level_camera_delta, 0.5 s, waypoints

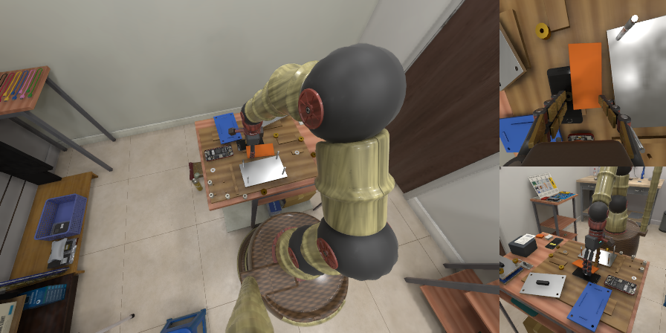R 7 721 487, -2 99 15, 13 15 -98, 72. Camera 761, 0 88 47, 100 0 0

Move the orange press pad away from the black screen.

R500494496501504500501
